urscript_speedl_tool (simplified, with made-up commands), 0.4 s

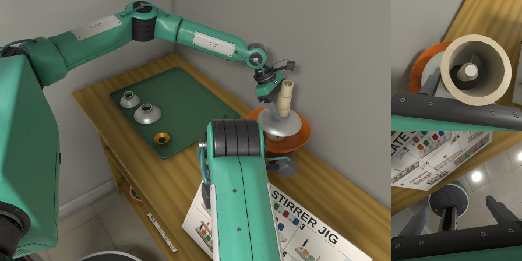R 48 525 289, 0 100 0, 29 0 -96, 110. L 275 673 761, 47 82 -34, -60 2 -80, 57. Camera 878, -1 71 71, 100 2 0

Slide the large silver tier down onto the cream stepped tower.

right: speedl(in_tool([0.000, 0.000, 0.000, 0.00, 0.00, 0.00]), a=5)
right: rq_move(0)
left: speedl(in_tool([0.000, 0.000, 0.000, 0.00, 0.00, 0.00]), a=5)
left: rq_move(82)
